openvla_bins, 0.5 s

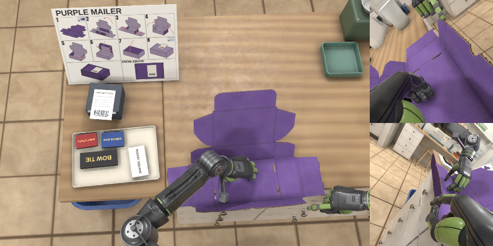R 475 285 1355, -26 34 90, -95 -24 -18, 0, tips 32 78 94, 29 110 121, 5 40 64, -10 38 59, -22 37 54. L 187 193 1397, 0 37 93, -99 14 -6, 57, tips 15 -10 124, 21 -82 125, 4 -82 125, -13 -85 122, -28 -87 109. Base. Camera 2286, 0 -37 -93

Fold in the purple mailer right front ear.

95 119 140 128 126 120 0 128 128 128 128 128 128 128 128 128 128 128 128 128 128 128 128 128 128 128 128 128 157 128 128 128 128 128 128 128 128 128 128 128 128 128 128 128 128 128 128
